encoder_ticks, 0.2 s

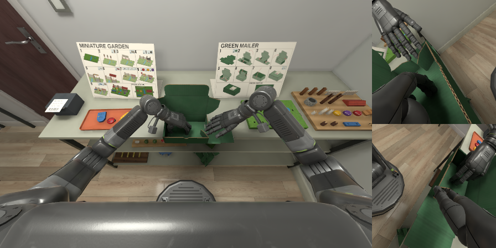R joints 31 42 -30 114 71 -96 -42, 368 -204 865, -1 -24 -97, 4 97 -24, 30, tips 56 104 74, 27 144 97, 4 153 102, -18 145 98, -40 123 85. L joints 36 25 -44 100 66 -79 -43, 397 37 817, 1 0 -100, 1 100 0, 63, tips 15 -8 124, 24 -86 125, 6 -85 125, -10 -41 66, -21 -39 60. Torso joints 303. Base. Head 0 55. Camera 77 0 1381, 55 0 -84, 0 -100 0
2403,2525,1708,3345,2851,956,1571,30,56,104,74,27,144,97,4,153,102,-18,145,98,-40,123,85,2454,2328,1545,3188,2804,1152,1562,63,15,-8,124,24,-86,125,6,-85,125,-10,-41,66,-21,-39,60,303,0,0,2048,2048,2674

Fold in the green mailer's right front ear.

2296,2616,1809,3382,2935,1022,1533,30,56,104,75,28,143,97,4,152,103,-18,145,98,-39,123,86,2452,2326,1535,3171,2793,1150,1556,65,15,-7,124,24,-86,125,6,-88,127,-10,-41,65,-21,-39,60,303,0,0,2048,2048,2673
